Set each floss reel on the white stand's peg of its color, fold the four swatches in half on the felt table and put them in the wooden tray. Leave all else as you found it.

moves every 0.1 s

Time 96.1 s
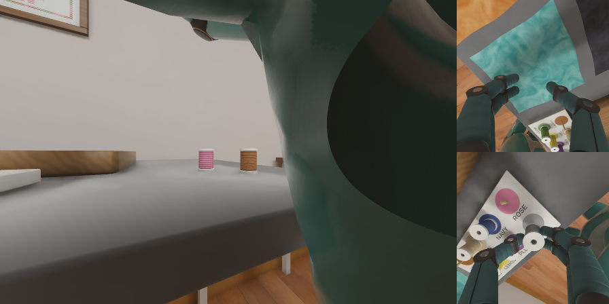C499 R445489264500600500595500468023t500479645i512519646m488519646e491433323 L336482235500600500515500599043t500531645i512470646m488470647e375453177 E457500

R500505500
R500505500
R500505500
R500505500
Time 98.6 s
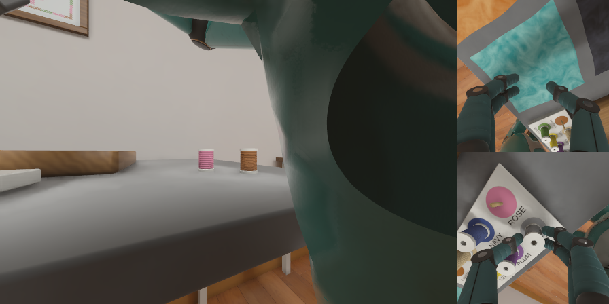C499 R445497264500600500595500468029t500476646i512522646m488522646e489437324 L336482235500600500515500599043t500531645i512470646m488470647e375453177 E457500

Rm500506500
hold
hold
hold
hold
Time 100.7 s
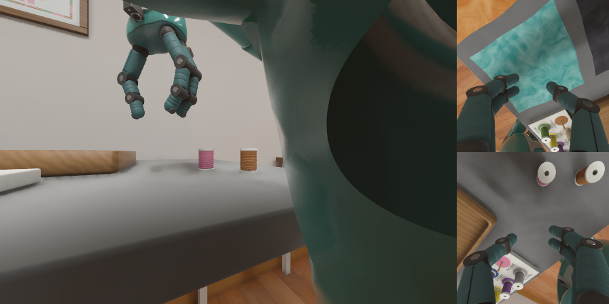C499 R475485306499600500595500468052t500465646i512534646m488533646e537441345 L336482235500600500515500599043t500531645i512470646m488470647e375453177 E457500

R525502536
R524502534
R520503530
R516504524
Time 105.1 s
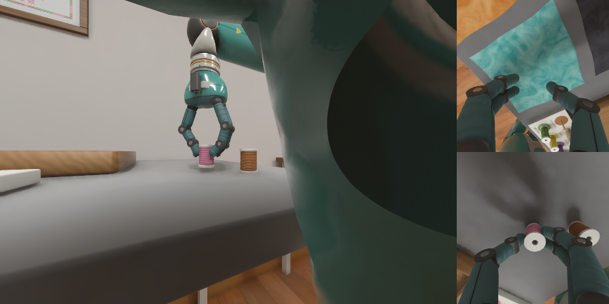C499 R488499326500600500595500468024t500480645i512521646m488521646e559451345 L336482235500600500515500599043t500531645i512470646m488470647e375453177 E457500

R499474500
R499467499
R496464496
R485471487
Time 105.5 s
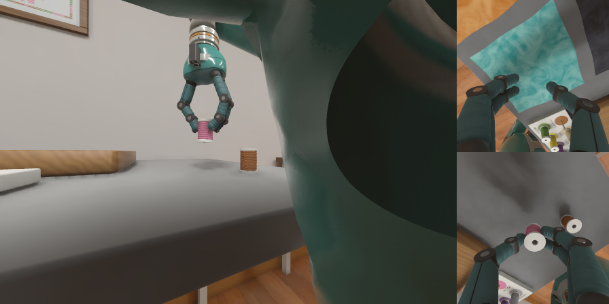C499 R487485325500600499595500468024t500480645i512521646m488521646e557447344 L336482235499600500515500599043t500531645i512470646m488470647e375453178 E457500

R474482478
R468492472e458487501
R466498470e458486498
R465501469
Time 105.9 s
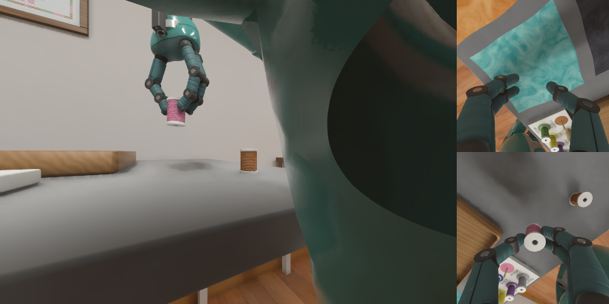C499 R476481315500600499595500468024t500480645i512521646m488521646e540441345 L336482235499600500515500599043t500531645i512470646m488470647e375453177 E457500

R465501469
R465501469
R466500470
R466500470
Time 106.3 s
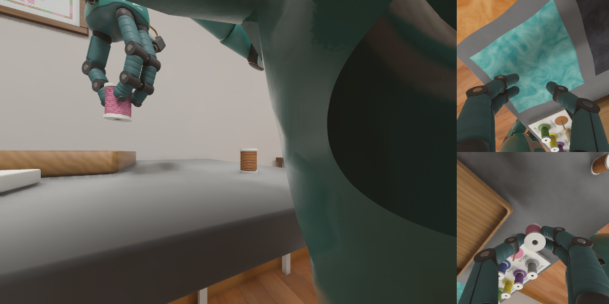C499 R461481302500600499595499468024t500480645i512521646m488521646e519438341 L336482235499600500515500599043t500531645i512470646m488470647e375453177 E457500

R466501470501501501500
R467501471e462492480
R470500472e467493480
R474501477e473495482
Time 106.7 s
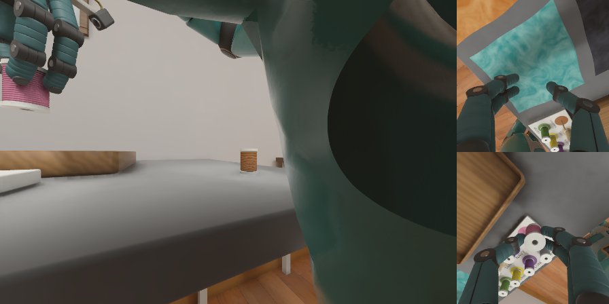C499 R445481287500600500595500467024t500480645i512521646m488521646e502435333 L336482235499600500515500599043t500531645i512470646m488470647e375453177 E457500

R479502482
R485503487
R491506492
R496505497
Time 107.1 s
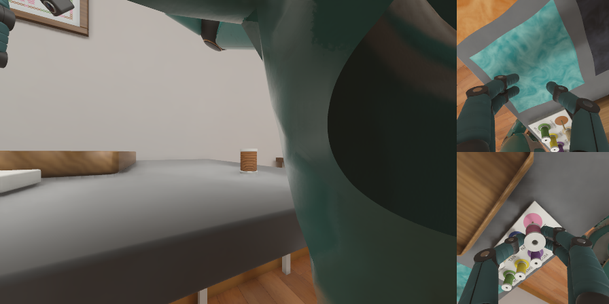C499 R438482282500600500595500467024t500480645i512521646m488521646e495435328 L336482235499600500515500599043t500531645i512470646m488470647e375453177 E457500

R499502499
hold
hold
R500501500
R500503500
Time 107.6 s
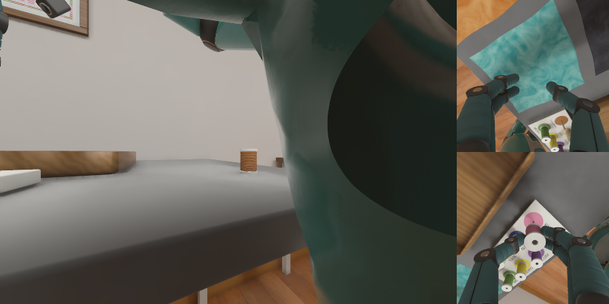C499 R437483281500600500595500467024t500480645i512521646m488521646e495435328 L336482235500600500515500599043t500531645i512470646m488470647e375453177 E457500

R500504500
R500505500
R500505500
R500505500
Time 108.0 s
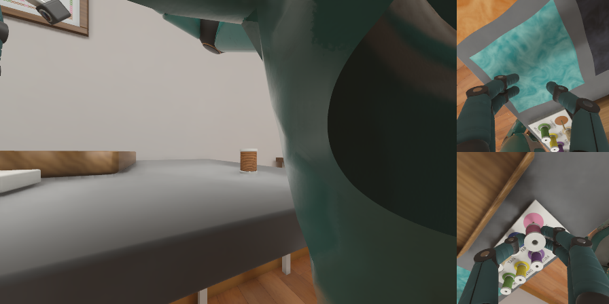C499 R437486281500600500595500467024t500480645i512521646m488521646e494436328 L336482235500600500515500599043t500531645i512470646m488470647e375453177 E457500

R500505500
R500505500
R501505500
R501505500
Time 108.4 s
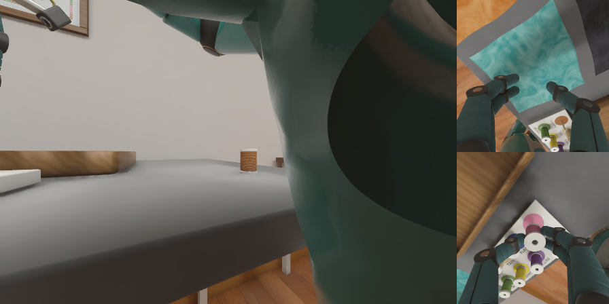C499 R438488281500600500595501467024t500480645i512521646m488521646e494437329 L336482235500600500515500599043t500531645i512470646m488470647e375453177 E457500

R500505500
R500505500
R500505500
R500505500
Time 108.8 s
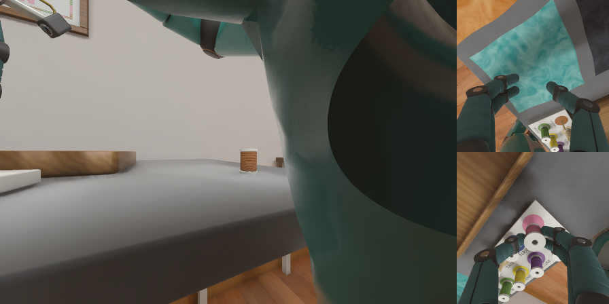C499 R437490281500600500595500467024t500480645i512521646m488521646e494438329 L336482235500600500515500599043t500531645i512470646m488470647e375453177 E457500

R500505500
R500505500i500491497
R500505500
R500505500
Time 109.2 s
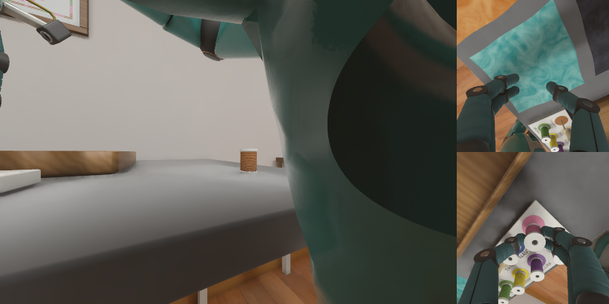C499 R437492281499600500595501467023t500480645i512520646m488521646e494439330 L336482235500600500515500599043t500531645i512470646m488470647e375453177 E457500

R500505500
R500505500
R500506500
R500505500
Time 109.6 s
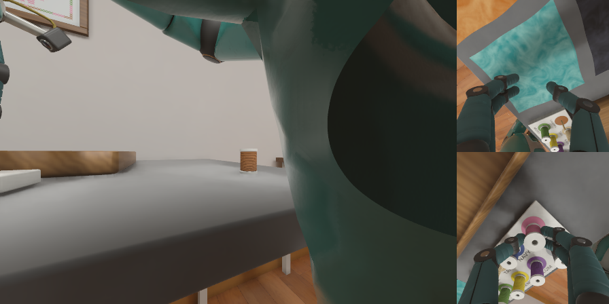C499 R437494281500600500594500467023t500480645i512520646m488521646e494441330 L336482235500600500515500599043t500531645i512470646m488470647e375453177 E457500

R500505500
R500505499
R500504499
R500503500
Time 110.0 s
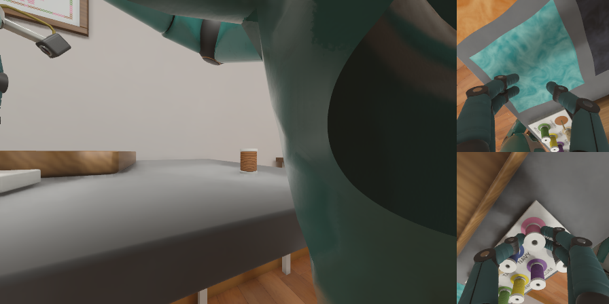C499 R437496281499600500595501467023t500480645i512520646m488521646e493441330 L336482235500600500515500599043t500531645i512470646m488470647e375453177 E457500

R500503500
R500503500
hold
hold
Rt500507498i500494498m500494498
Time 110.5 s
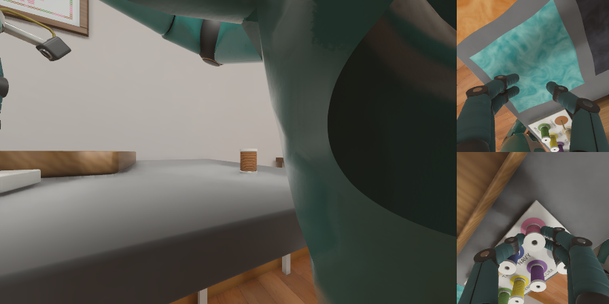C499 R437497281500600500595501467023t500480645i512520646m488521646e493442330 L336482235500600500515500599043t500531645i512470646m488470647e375453177 E457500

Rt500502499i500498499m500498499
Rt500499500i500501500m500501500
Rt500498500i500502500m500502500
Rt500497500i500503500m500504500
Rt500496500i500504500m500505500
